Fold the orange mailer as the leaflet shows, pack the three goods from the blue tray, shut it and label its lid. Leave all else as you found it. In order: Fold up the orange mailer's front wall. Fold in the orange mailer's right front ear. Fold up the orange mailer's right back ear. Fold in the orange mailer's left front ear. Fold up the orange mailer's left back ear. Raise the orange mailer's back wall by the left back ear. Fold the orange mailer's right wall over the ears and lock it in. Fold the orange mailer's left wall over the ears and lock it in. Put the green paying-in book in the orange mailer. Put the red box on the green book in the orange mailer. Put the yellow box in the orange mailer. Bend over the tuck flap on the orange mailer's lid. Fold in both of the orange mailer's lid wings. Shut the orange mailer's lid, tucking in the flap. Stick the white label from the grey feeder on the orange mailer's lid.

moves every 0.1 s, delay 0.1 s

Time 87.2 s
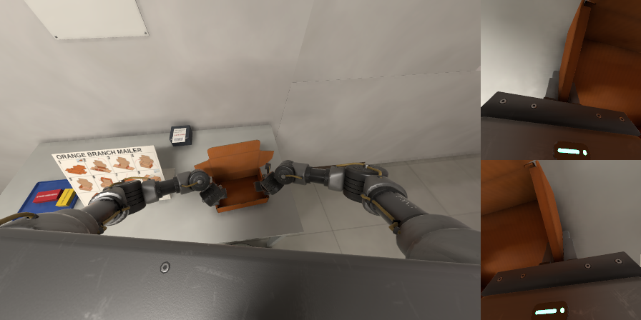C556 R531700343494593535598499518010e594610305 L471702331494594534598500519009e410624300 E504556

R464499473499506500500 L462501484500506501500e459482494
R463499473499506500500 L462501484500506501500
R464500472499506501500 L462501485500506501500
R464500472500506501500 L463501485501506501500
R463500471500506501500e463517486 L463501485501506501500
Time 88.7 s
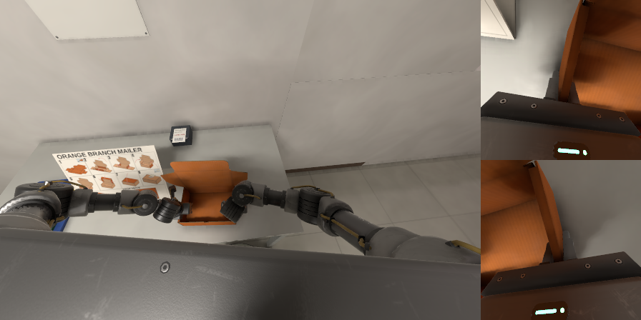C556 R497700318501593536600499499009e562626294 L436702318501594534600500499010e374605290 E504556

R501505500 Le502499503
hold
hold
R500497500502500499500 L500496502502500500500
R499481505512500500500 L500477506507500500500
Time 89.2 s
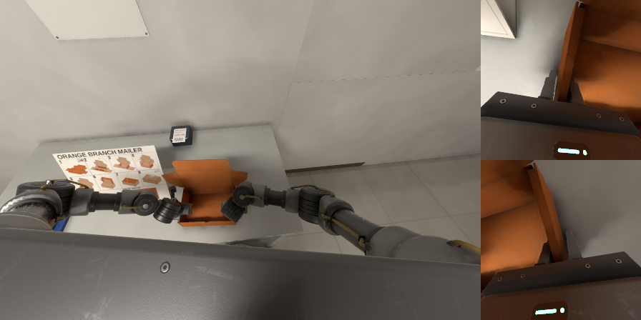C556 R497702318501593536600500498020e562626295 L435702317500594534600500499021e374605291 E504556

R500464510522500500500 L501455510512500500500
R502455512527500500500 L501445510514501499500
R504455510527500500500 L500446507513503497500
R514461506519495500500 L497452503509508491500
R525470500507488500500 L496459499503513484500
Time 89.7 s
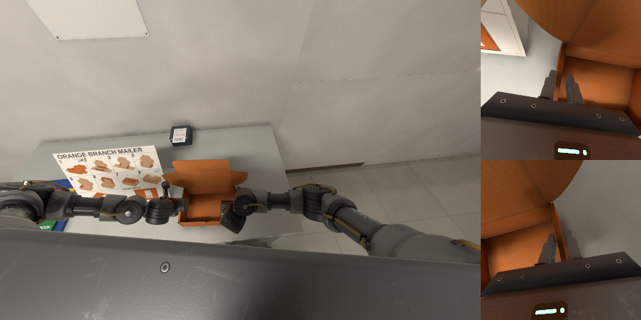C556 R497685322501576565600500499020e565624297 L436683321503587550600499497021e366598287 E504556

R539479495495482499500 L497469496500515483500
R549485490488478499500 L499477494499512486500
R556487487484475499500 L500487495499507492500
R557487485483475498500 L500494498500503496500
R557487484482475498500
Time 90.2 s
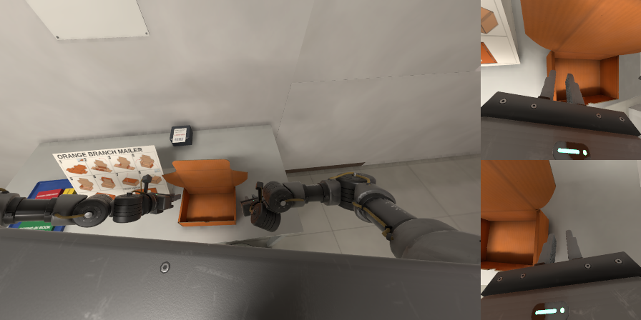C556 R517674319481580557596502529020e594613304 L434668319531582548595477478021e354581278 E504556

R555488483482475498500
R547488486485478499500
R537491489488484499500
R522494493493491500500e521479494
R508498498497496500500e508489499
